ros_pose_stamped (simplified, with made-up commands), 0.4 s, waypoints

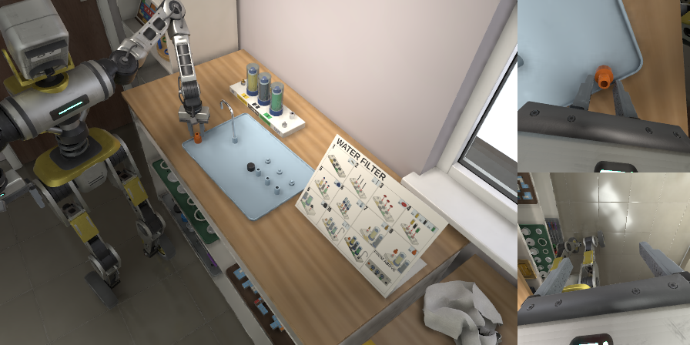R 288 -283 298, 0 0 -100, 0 -100 0, 110. L 160 398 46, 0 0 -100, -80 -60 0, 32. Base. Camera 1129 -305 1111, -45 50 -74, 74 67 0
right_pose: {position: {x: 0.2880, y: -0.2830, z: 0.2982}, orientation: {x: -1.000, y: 0.001, z: 0.000, w: 0.000}}
right_gripper: {position: 0.1100}
left_pose: {position: {x: 0.1603, y: 0.3983, z: 0.0465}, orientation: {x: 0.895, y: -0.447, z: 0.000, w: 0.001}}
left_gripper: {position: 0.0324}
base: {forward: 0.0000, left: 0.0000, turn_left: 0.000}

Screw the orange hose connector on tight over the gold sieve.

right_pose: {position: {x: 0.2878, y: -0.2832, z: 0.2982}, orientation: {x: -1.000, y: 0.001, z: 0.000, w: 0.000}}
left_pose: {position: {x: 0.1603, y: 0.3983, z: 0.0429}, orientation: {x: 0.895, y: -0.446, z: 0.000, w: 0.001}}
left_gripper: {position: 0.0074}
